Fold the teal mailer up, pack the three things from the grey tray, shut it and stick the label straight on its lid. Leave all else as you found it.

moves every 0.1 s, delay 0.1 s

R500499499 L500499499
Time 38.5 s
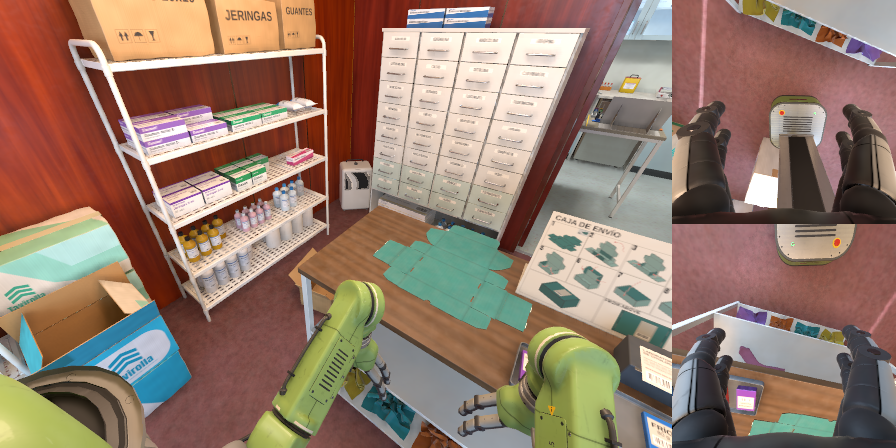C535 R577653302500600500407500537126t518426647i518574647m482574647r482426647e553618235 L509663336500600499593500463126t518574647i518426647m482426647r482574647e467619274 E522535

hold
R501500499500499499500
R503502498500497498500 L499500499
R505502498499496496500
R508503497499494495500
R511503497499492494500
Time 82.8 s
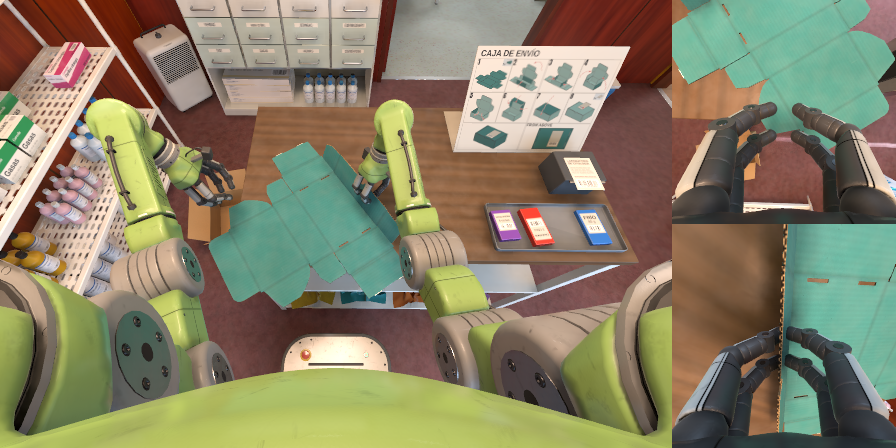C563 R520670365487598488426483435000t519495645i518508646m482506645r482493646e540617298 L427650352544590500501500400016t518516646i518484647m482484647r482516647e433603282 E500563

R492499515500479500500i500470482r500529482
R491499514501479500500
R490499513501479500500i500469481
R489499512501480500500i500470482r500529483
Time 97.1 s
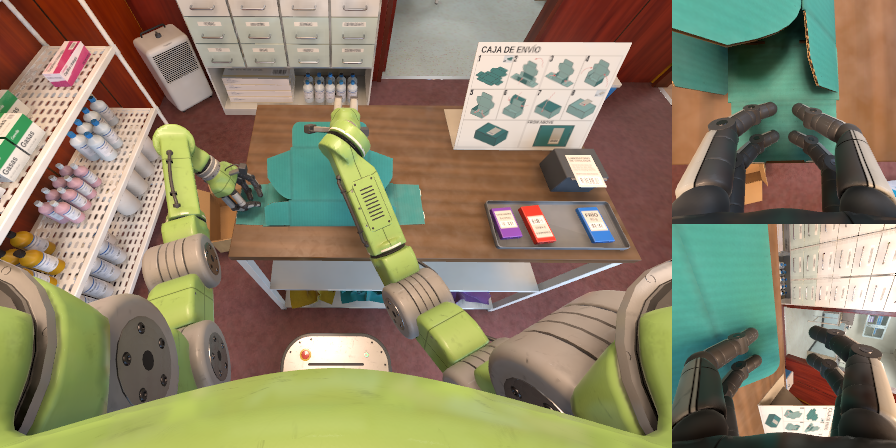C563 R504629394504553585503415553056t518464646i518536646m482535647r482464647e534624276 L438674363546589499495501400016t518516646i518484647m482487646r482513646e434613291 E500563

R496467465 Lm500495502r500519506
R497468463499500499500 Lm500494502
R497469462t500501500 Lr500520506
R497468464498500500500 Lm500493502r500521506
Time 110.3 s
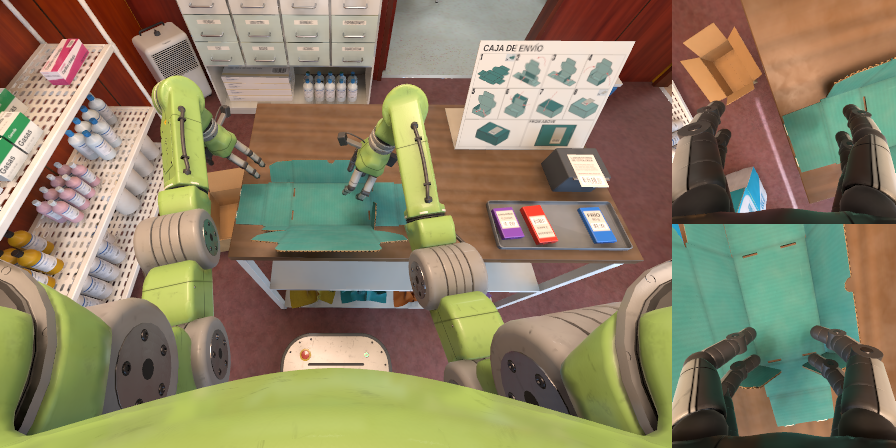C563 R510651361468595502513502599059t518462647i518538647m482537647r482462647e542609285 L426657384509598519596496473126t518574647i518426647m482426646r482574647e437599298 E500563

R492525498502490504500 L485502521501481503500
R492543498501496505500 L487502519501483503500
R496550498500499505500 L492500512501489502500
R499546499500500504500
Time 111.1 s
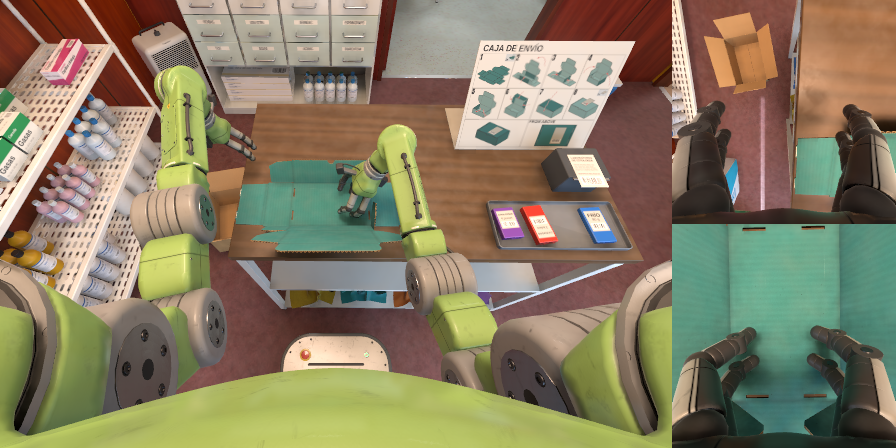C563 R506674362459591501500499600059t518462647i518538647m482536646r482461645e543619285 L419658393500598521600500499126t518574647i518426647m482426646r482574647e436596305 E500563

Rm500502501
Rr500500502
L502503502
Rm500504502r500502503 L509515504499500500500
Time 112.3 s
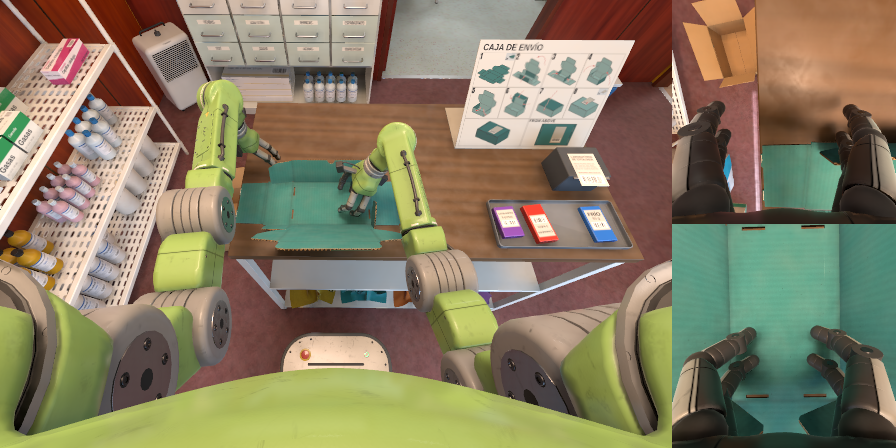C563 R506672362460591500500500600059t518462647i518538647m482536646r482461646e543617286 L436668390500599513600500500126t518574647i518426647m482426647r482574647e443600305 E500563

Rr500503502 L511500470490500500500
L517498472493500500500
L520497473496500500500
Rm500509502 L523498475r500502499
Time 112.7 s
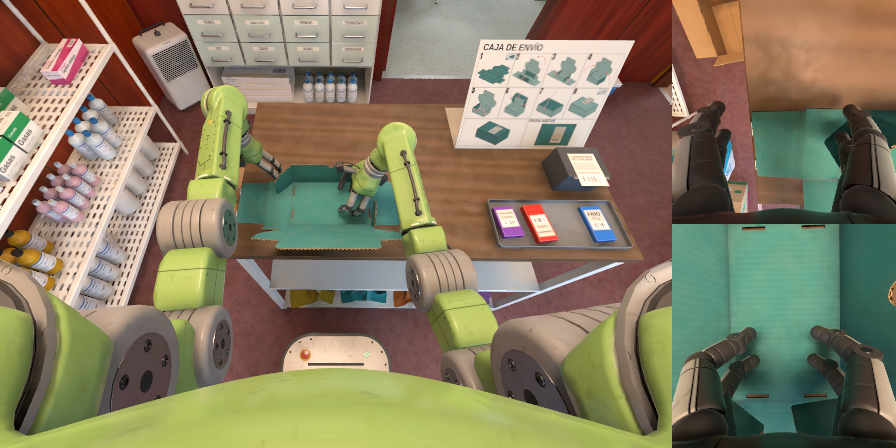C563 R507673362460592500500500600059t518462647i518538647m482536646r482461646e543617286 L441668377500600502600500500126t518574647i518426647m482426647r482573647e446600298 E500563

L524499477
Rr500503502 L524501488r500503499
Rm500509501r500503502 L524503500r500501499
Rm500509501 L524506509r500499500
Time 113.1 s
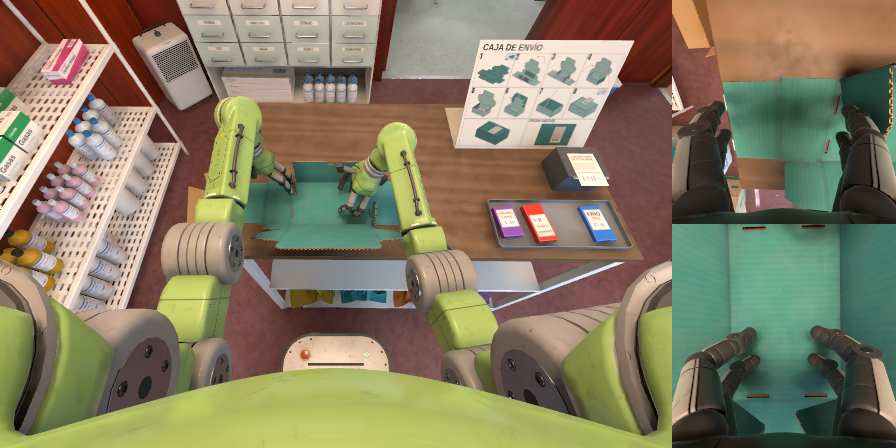C563 R507672362460592500500500600059t518462647i518538647m482537647r482462647e543617287 L450667370500600502600500500126t518572647i518426647m482426647r482575646e450601294 E500563

Rm500509501 L523508511r500499500
L521509510t501502499
L519509508t501502499
Rm500510501 L512506505500500500500t501502499
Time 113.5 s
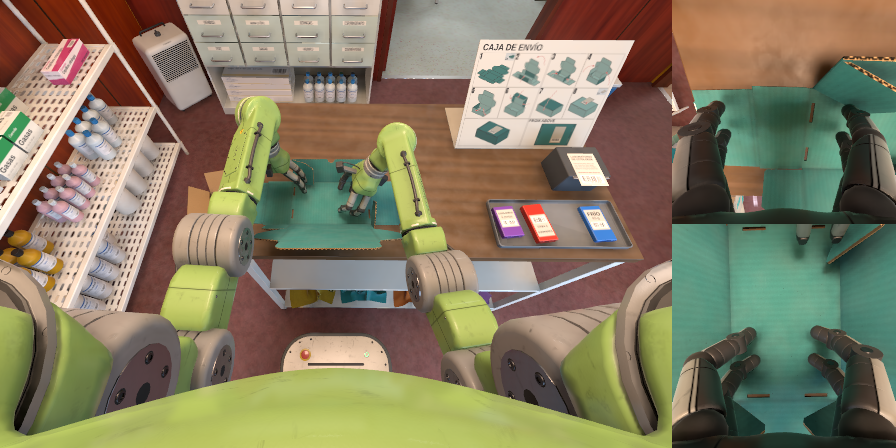C563 R506672362460591500500500600059t518462647i518538647m482537647r482462647e543617286 L459670373500600501600500500126t518574647i518426647m482426647r482574646e453601297 E500563

L505502503
hold
hold
hold
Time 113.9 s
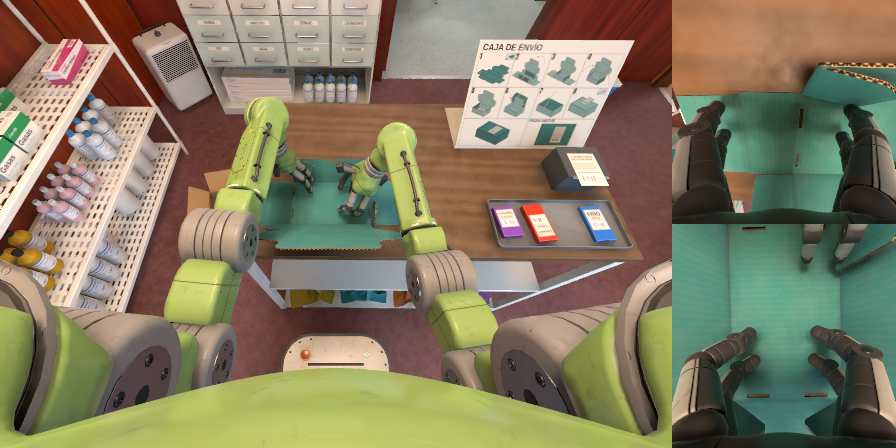C563 R506672362460591500500500600059t518462647i518538647m482537647r482462647e543617286 L461671374500600501600500500126t519575646i518426647m482426647r482574646e454601298 E500563

hold
Rr500502501 L499501501
Rm500511500
Lt499499500
hold
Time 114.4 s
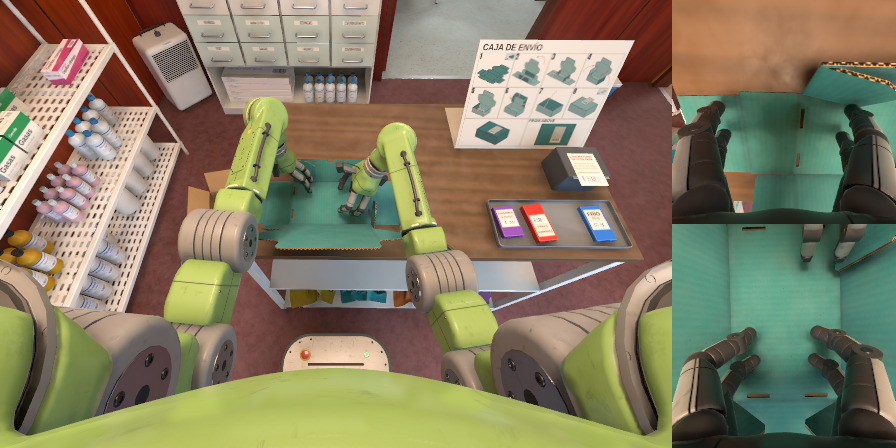C563 R506672362460591500500500600059t518462647i518538647m482538646r482462646e543617286 L461671374500600501600500500126t519575646i518426647m482426647r482574646e453601298 E500563

Rm500510501
Rm500509501 L500500500
L496497488
L491492471t501499501
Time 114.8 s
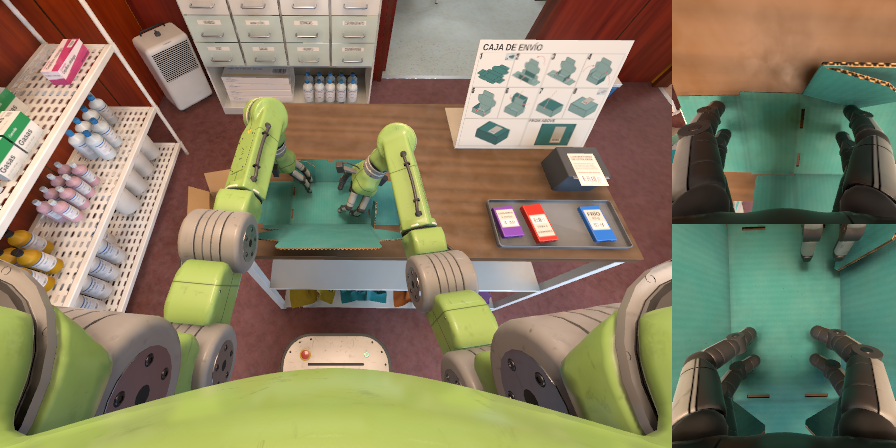C563 R506673362460591500500500600059t518462647i518538647m482539646r482462646e543617286 L461671374500600501600500500126t518575646i518426647m482426647r482574646e453601296 E500563

Rr500502502 L482491462
L472491464
Rm500509502 L459495475
Rm500508502 L449498487
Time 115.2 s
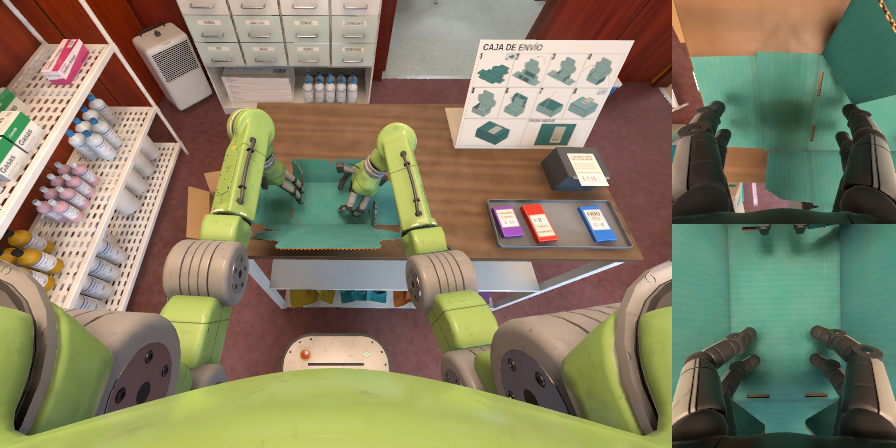C563 R506673362460591500500500600059t518462647i518538647m482540646r482462646e543617287 L451667360500600502600500500126t519574647i518426647m482426647r482574646e449602282 E500563

L446501491496500500500
Rm500507501r500501502 L449500489493500501500
L460500480488500501500
Rm500507501 L471499471483500501500
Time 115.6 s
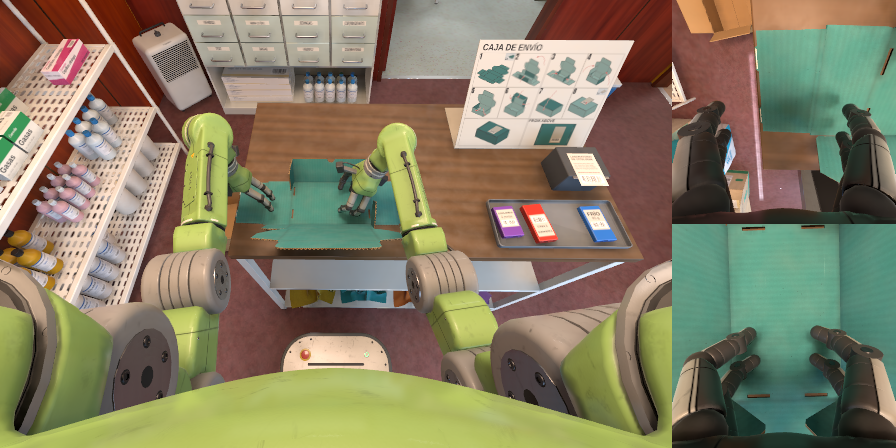C563 R507672362460591501500499600059t518462647i518538647m482539647r482462647e543617286 L430667354501600496600499500126t519574647i518426647m482426646r482574646e443600282 E500563

L484500460481500501500
L494503451481500501500
Rm500507501 L504505449482500500500
L510506454483500500500
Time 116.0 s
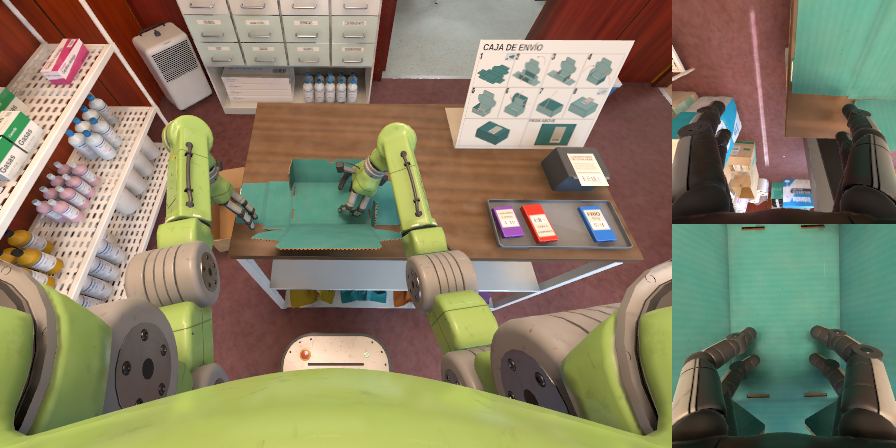C563 R507672362460592500500500600059t518462647i518538647m482539647r482462647e543617286 L424667336500596472600500500126t519573647i518426647m482426647r482574646e442599279 E500563

L520506470487500501500
L530506488492500501500
Rm500506501 L526505508498500500500
L514502522503500499500
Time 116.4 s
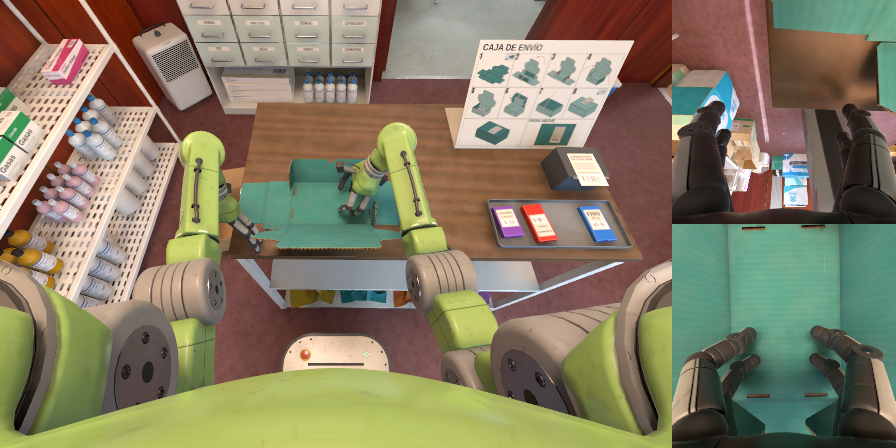C563 R507672362460592500500500600059t518462647i518538647m482539647r482462647e543617286 L433669326500591458600500500126t519573647i518426647m482426647r482574646e445601278 E500563

L507500530507500499500
L506499532510500500500t500501499
Rm500505501 L509499531512500500500
L512497529514500500500
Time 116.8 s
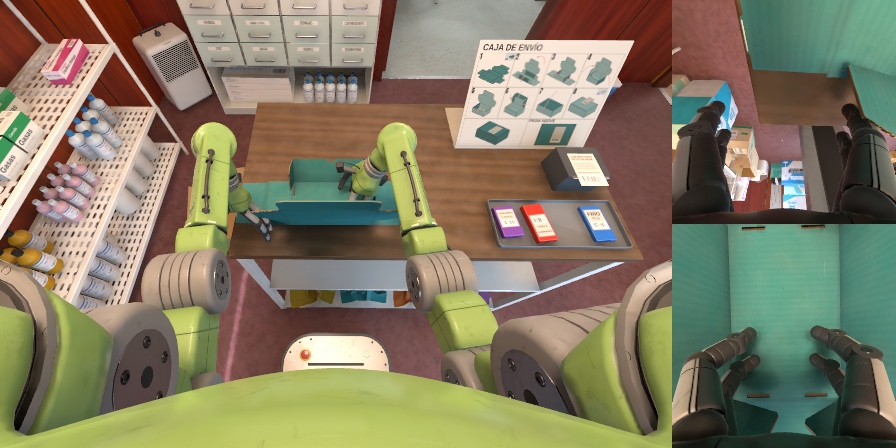C563 R507672362460592500500500600059t518462647i518538647m482539647r482462647e543617286 L436669337500595468600500500126t519573647i518426647m482426647r482574646e445602282 E500563

L516496527514500500500
L519496526513500500500t500501500
L521497525512500500500t500502500
Rm500505500r500501501 L522498524511500500500
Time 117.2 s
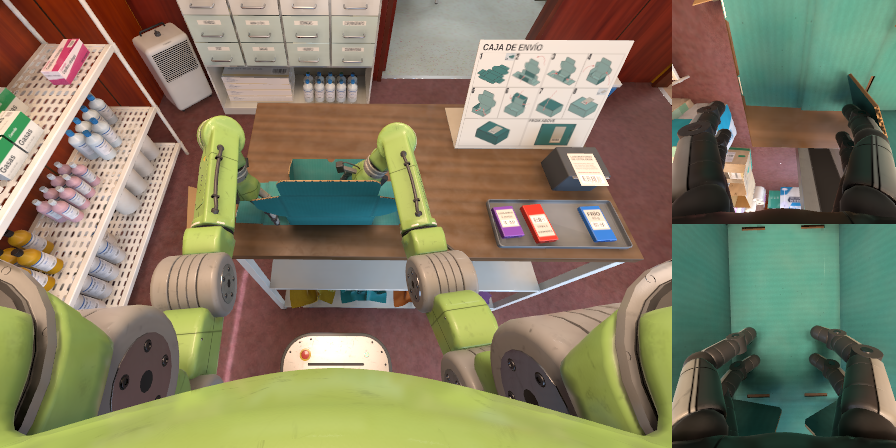C563 R507672362460592501500500600059t518462647i518538647m482539647r482462647e543617286 L442668349500599486600500499126t518573647i518426647m482426647r482574646e447605281 E500563

L523499516510500500500
L524502505509500500500
Rm500505501 L525505496506499500500t500499500r500504499
Rr500502502 L524508493t500499500r500505499
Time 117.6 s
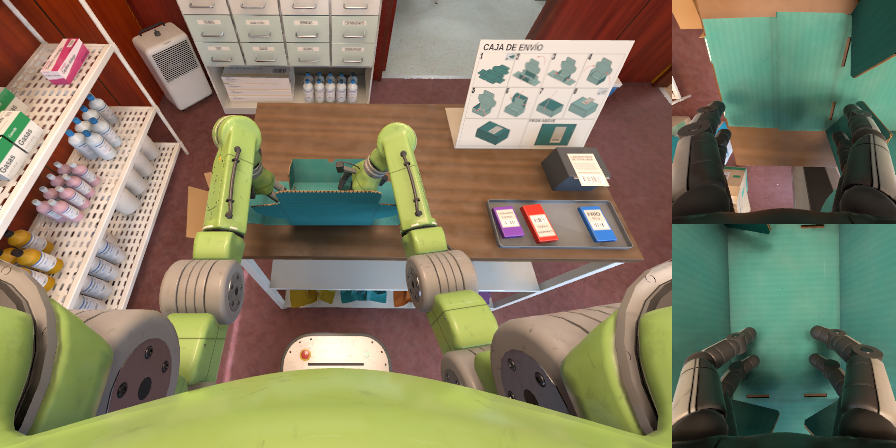C563 R507673362460592500500500600059t518462647i518538647m482538646r482461646e543617286 L452668353500600500600500499126t518575647i518426647m482426647r482570648e450607276 E500563

Rr500502502 L522509492r500505499
Rr500502502 L519509490r500504499
L513506492r500503499
Rm500504501 L506503496
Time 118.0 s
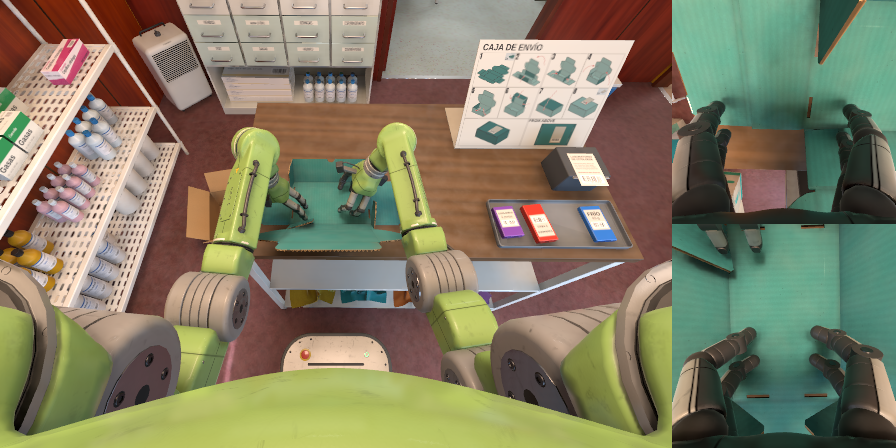C563 R506673362460591500500500600059t518462647i518538647m482539646r482461646e543617286 L460671350500600501600500500126t518574647i518426647m482426647r482575647e452608273 E500563

Lr500501499
Rm500504502
Lr500500499
L497494512
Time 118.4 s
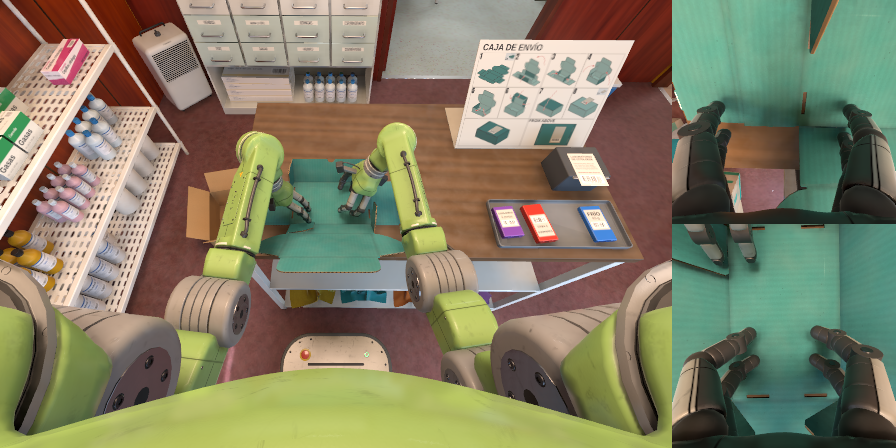C563 R507673362460591500500500600059t518462647i518538647m482538646r482461646e543617286 L461671349500600501600500500126t518574647i518426647m482426647r482576646e452608273 E500563

Rr500503502 L493485528r500499500
Rm500504501 L489471533
L486460527r500499501
L485459519501502499500
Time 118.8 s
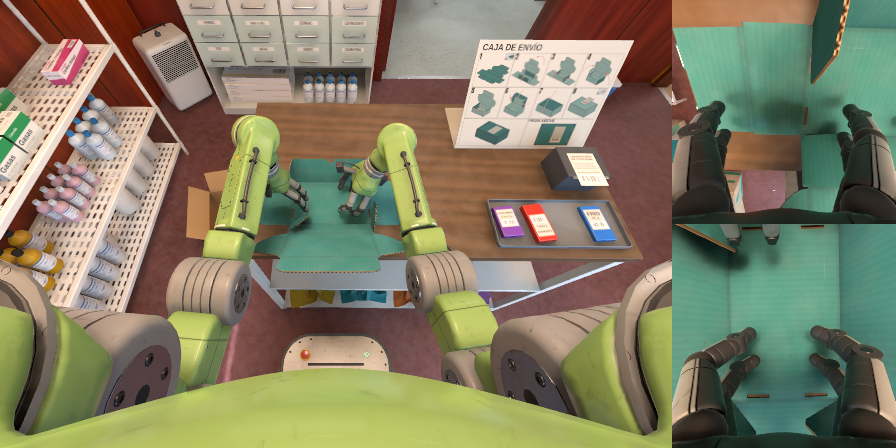C563 R506672362460591501500499600059t518462647i518538647m482538647r482461647e543617286 L457663358500600500600500500126t518574647i518426647m482426647r482575646e451602283 E500563

Rm500504501r500503502 L485466514503505497500
L487479510505510494500
L490490507507513491500
L492498506509514490500
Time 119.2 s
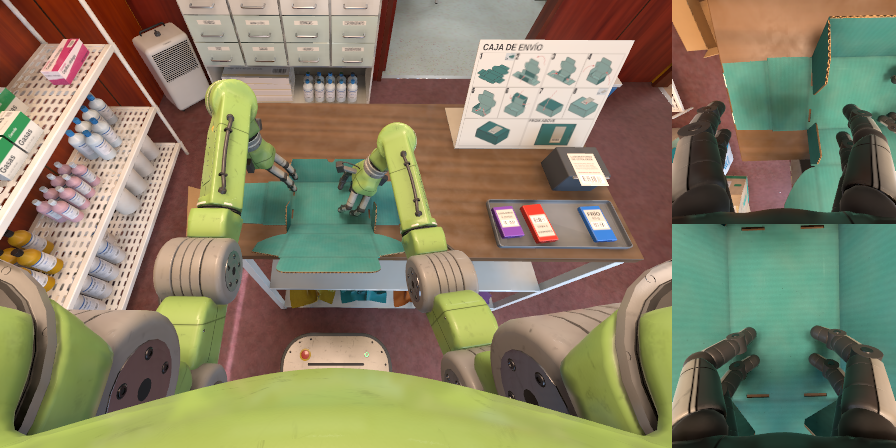C563 R506672362460591500500500600059t518462647i518538647m482538647r482461647e543617286 L452650364507600505599494490126t518574647i518426647m482426647r482574646e448599284 E500563

L493500506509514490500
Rr500504502 L492502507509515490500
L492502508509515489500
L493504507508515489500
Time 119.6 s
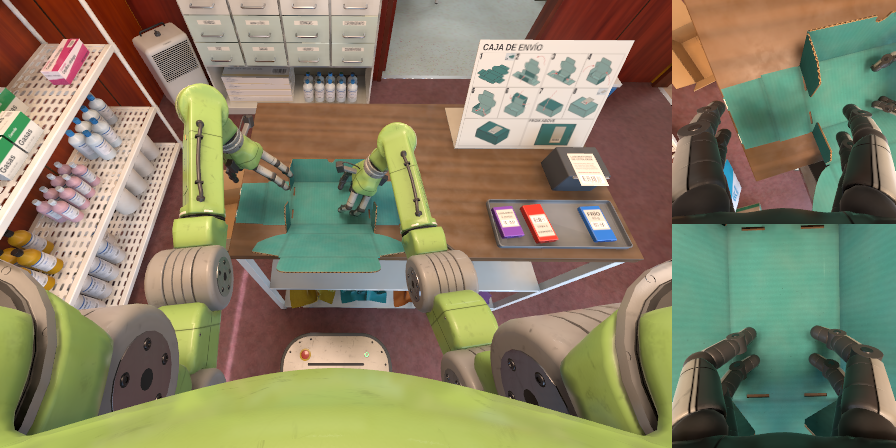C563 R507672362460591500500500600059t518462647i518538647m482538647r482462647e543617286 L449650366523596515593482468126t518574647i518426647m482426647r482574647e444603282 E500563

L494505506508515489500
L495507505509514490500
Rm500503500 L497508504509514490500
Rr500504501 L498508504508515490500
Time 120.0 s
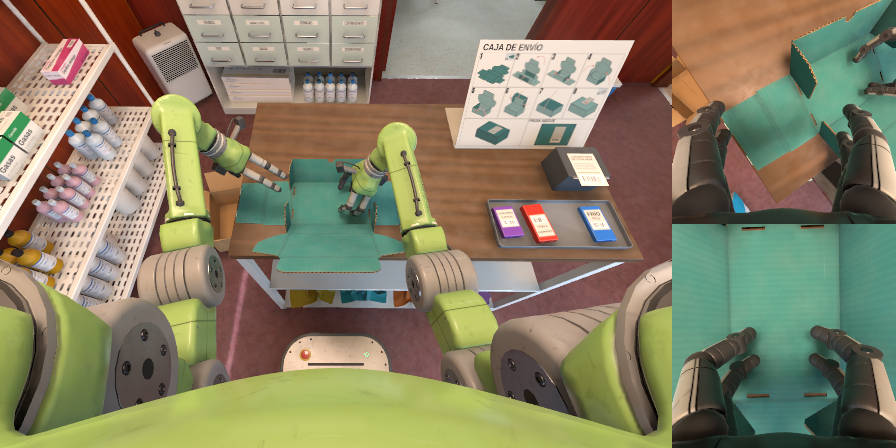C563 R507672362460592500500500600059t518462647i518538647m482538647r482462647e543617286 L447652369541589520581474447126t518574647i518426647m482426647r482574647e440605283 E500563

L499508503508516491500
L500509502509516491500
L502509501509516492500
L502509501508516492500
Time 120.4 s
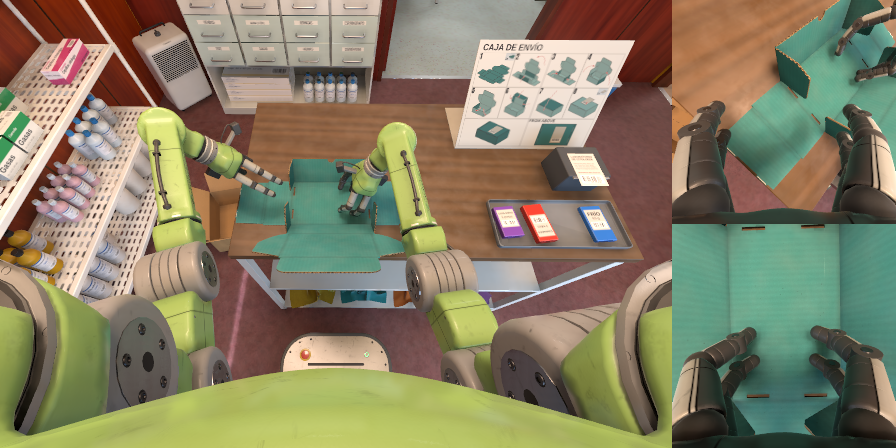C563 R507673362460592500500500600059t518462647i518538647m482539646r482462646e543617286 L447655369557580519562473427126t518574647i518426647m482426647r482574647e436608286 E500563

L503510501508516492500
Rm500502501 L504512500508516492500
L504512500508516492500
L504512499508516492500
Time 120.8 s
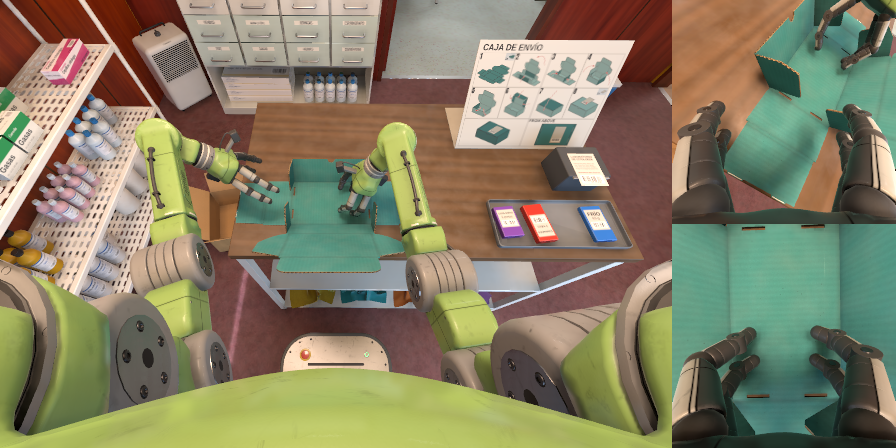C563 R507673362460592500500500600059t518462647i518538647m482539646r482462646e543617286 L448659369569571513540476412126t518574647i518426647m482426647r482574647e433609291 E500563

L505512499508516492500
L506513499508516492500
Rm500502502 L506513499509516492500
L505513499509516492500
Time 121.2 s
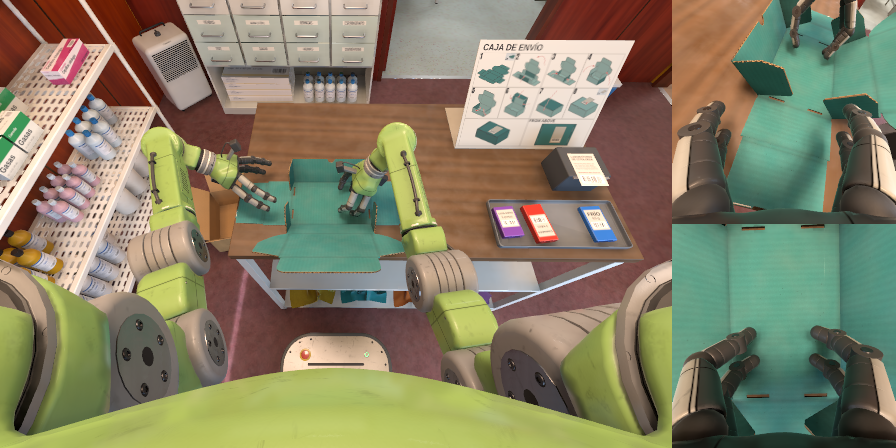C563 R507673362460592500500500600059t518462647i518538647m482539646r482461646e543617286 L450664368579561503516484403126t518574647i518426647m482426647r482574647e429609298 E500563

L505512499508516492500
Rm500502501 L506512500508516492500
L506513500508516493500
Rr500505502 L505509500506512495500
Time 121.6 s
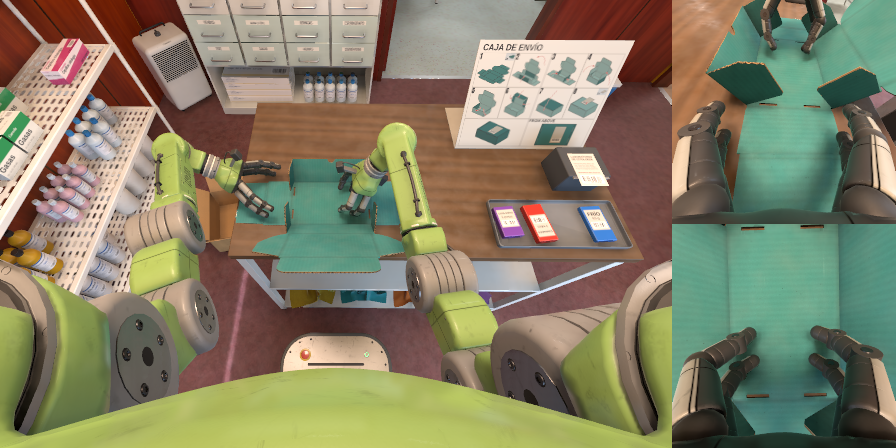C563 R507672362460592501500499600059t518462647i518538647m482538647r482461646e543617286 L453668367585551491492496400126t518574647i518426647m482426647r482574647e426607309 E500563

L502504500
hold
hold
Rr500506501
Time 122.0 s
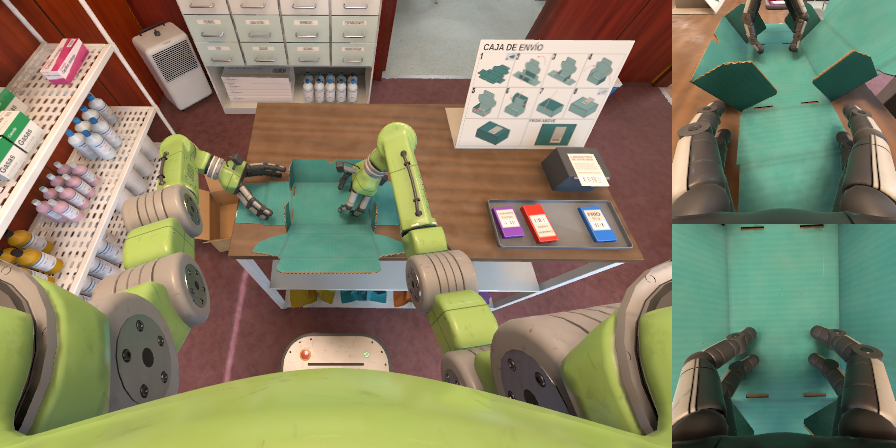C563 R507672362460592500500500600059t518462647i518538647m482538647r482461647e543617286 L453670367586549486484500401126t518574647i518426647m482426647r482574647e425606311 E500563

hold
Rr500506501 L502501500
hold
hold
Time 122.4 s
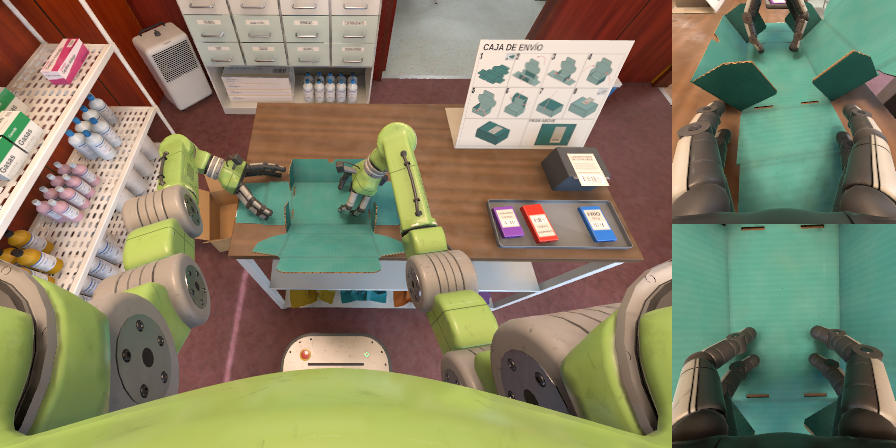C563 R507672362460592500500500600059t518462647i518538647m482538647r482461647e543617286 L453670367586549486484500401126t518574647i518426647m482426647r482574647e425607311 E500563

hold
Lt500501500m500499500
Lt500506497i500494497m500493497r500506497
Lt500515490i500484491m500484491r500516491
Rr500507501 Lt500522484i500476485m500477485r500523485
Lt500520484i500478485m500478485r500522485
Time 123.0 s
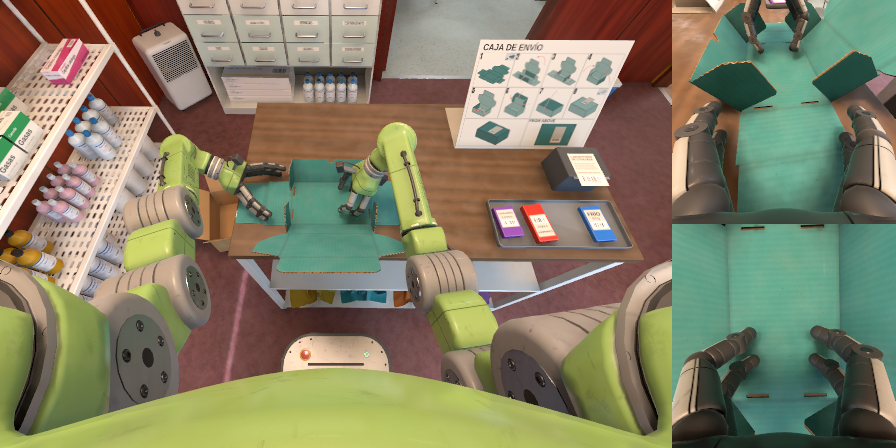C563 R507672362460592500500500600059t518462647i518538647m482538647r482461647e543617286 L453670367586549486484500401126t518585640i518416642m482416641r482584641e425607311 E500563

hold
hold
hold
hold
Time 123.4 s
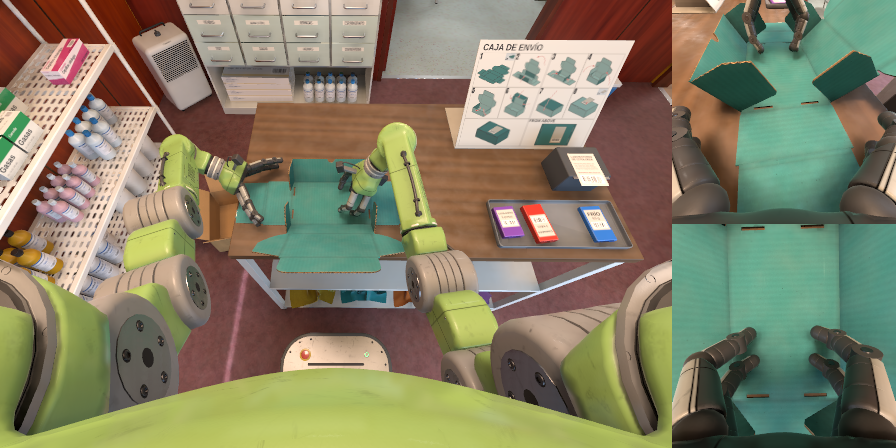C563 R507672362460592500500500600059t518462647i518538647m482538647r482461647e543617286 L453670367586549486484500401126t518601627i518398629m482398629r482602629e425607311 E500563

L499502486500495498500e504525472
Rm500502500 L497504472500490495500
Rr500508501 L497506460500487493500
L497505457500484492500
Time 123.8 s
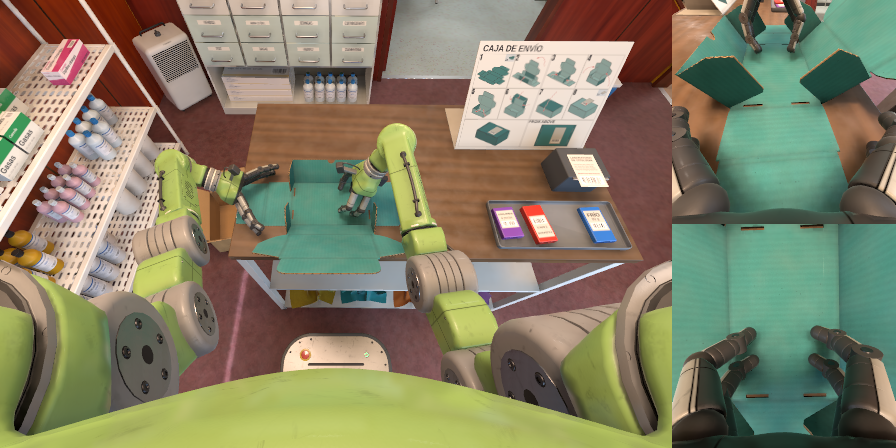C563 R507673362460592500500500600059t518462647i518538647m482538646r482461646e543618286 L452672358589545496496501400126t518601627i518398629m482398629r482602629e428618294 E500563

L503506459499484492500
Rm500501501 L516504473500488493500
L527502490500493494500
L532502500500495495500
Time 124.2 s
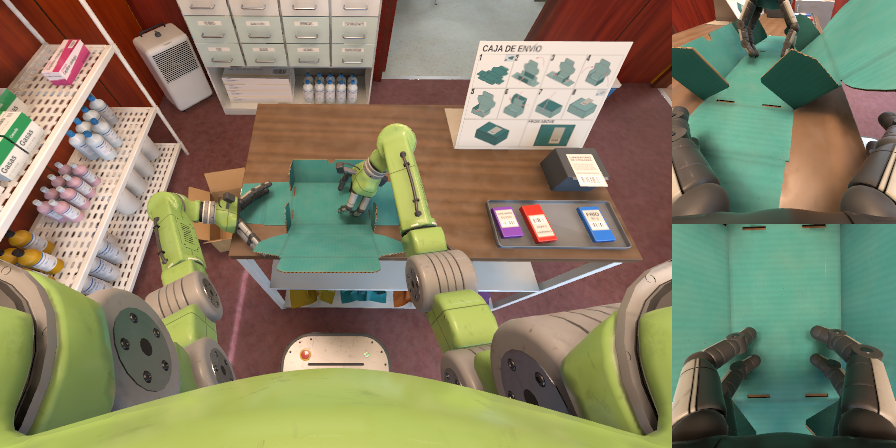C563 R507673362460591500500500600059t518462647i518538647m482540646r482463646e543618287 L457673347592537513514500401126t518601627i518398629m482398629r482602629e435625275 E500563

Rm500500501 L528502507500496496500
Rm500500501 L517501516
Rm500500501 L507500525
Rm500499501 L501500529
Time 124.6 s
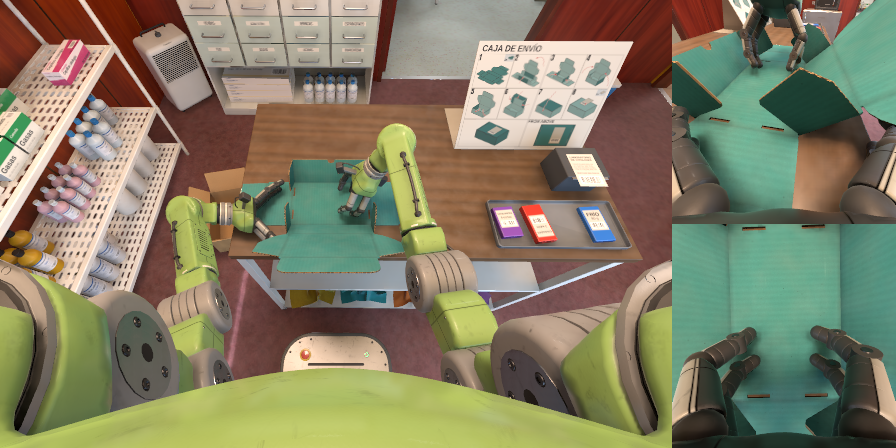C563 R506673362460591500500500600059t518462647i518538647m482539646r482462646e543618287 L465673352593534516517500401126t518601627i518398629m482398629r482602629e437626277 E500563

L500500530
L501500530
L501500526
L501500516
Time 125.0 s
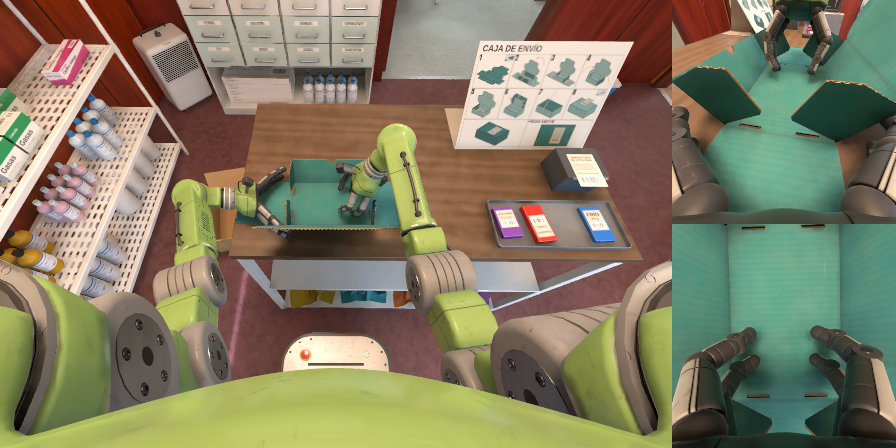C563 R507673362460592500500500600059t518462647i518538647m482539646r482462646e543618286 L465673363593533515516500401126t518601627i518398629m482398629r482602629e434624288 E500563

Rm500499501
hold
hold
L505500505500503500500
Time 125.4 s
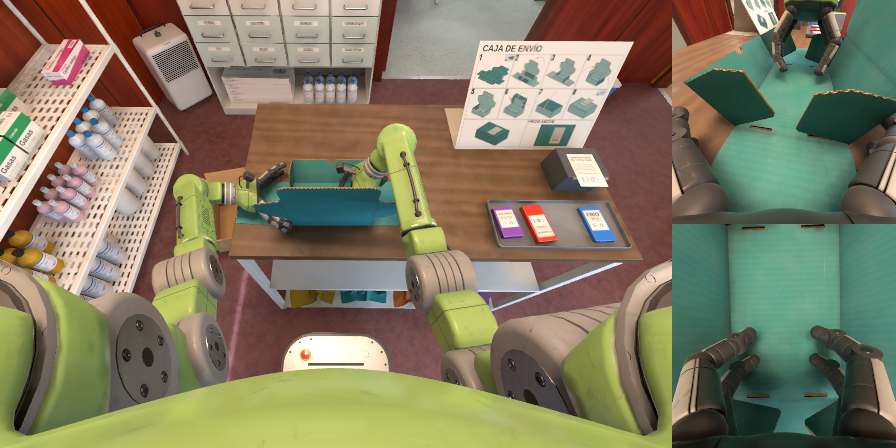C563 R507673362460592500500500600059t518462647i518538647m482539646r482462646e543618286 L465673365593534516517500401126t518601627i518398629m482398629r482602629e434623289 E500563

L510500509500508500500
Rm500498501 L513500509500512500500
L513501505500512500500i500503502m500503502r500497502
L509500502500508501500i500509505m500510505r500490505
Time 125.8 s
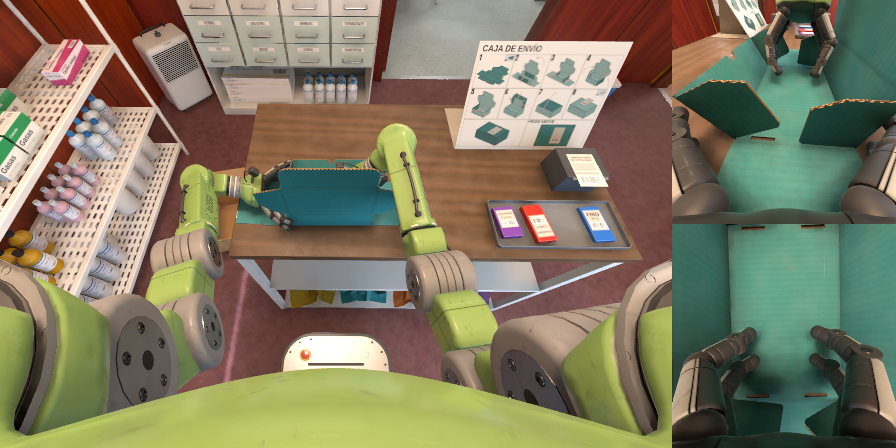C563 R507673362460592500500500600059t518462647i518538647m482538647r482461646e543618286 L469673367594533502502500400126t518601627i518398629m482398629r482601629e432618300 E500563

L504500499i500504503m500513508r500487508
L502500497i500497498m500512508r500493505
L502500497m500512509r500502499
Rm500499501 L502500498t500496503i500508505m500507503r500493504
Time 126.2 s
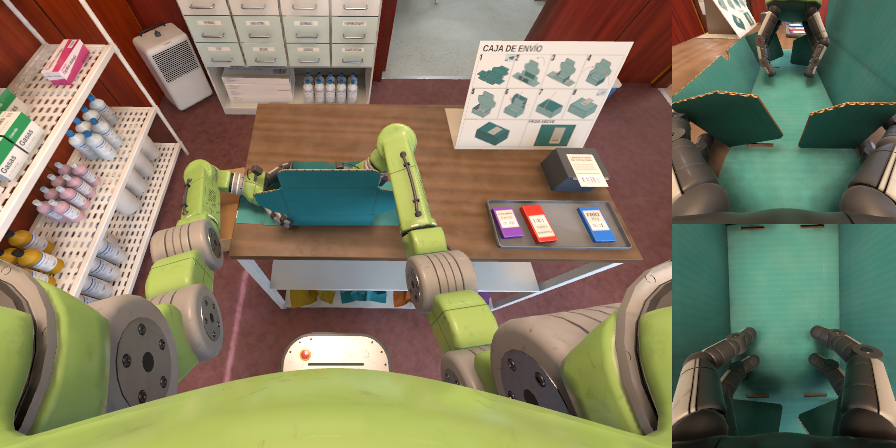C563 R507673362460592501500500600059t518462647i518538647m482538647r482461646e543618286 L470673366594534500500500400126t518601627i518398629m482413639r482595634e433618300 E500563

Rr500508501 L502500498t500491506i500519512m500514505r500484508
L501501497t500495504i500512508m500504501r500491505
L502501497t500497503i500506504m500501501r500492505
L502501498t500499501m500504502r500492504
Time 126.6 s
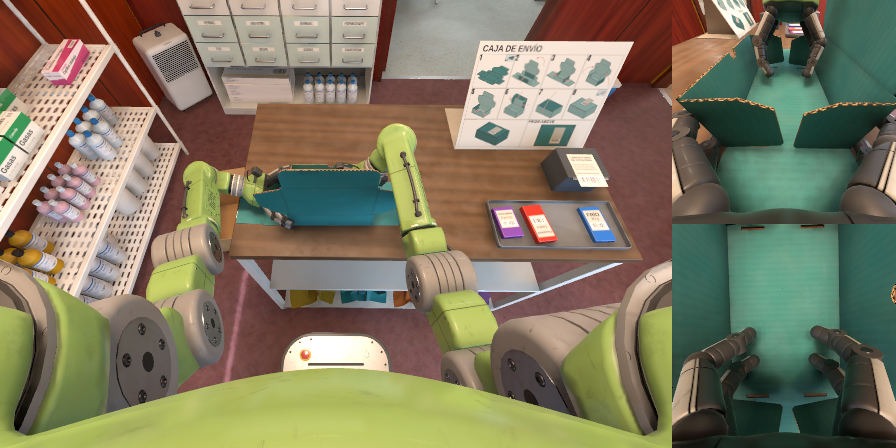C563 R507673362460592501500499600059t518462647i518538647m482538647r482461646e543618286 L470673364594534500500501400126t518595631i518409636m482420641r482589636e433619299 E500563

L502501497t500497502i500506503m500505502r500492504
Rr500509501 L502501497t500496502i500508504m500506502r500491504
L502501497t500496502i500508505m500508503r500490505
L502501496t500496502i500508504m500510504r500490505
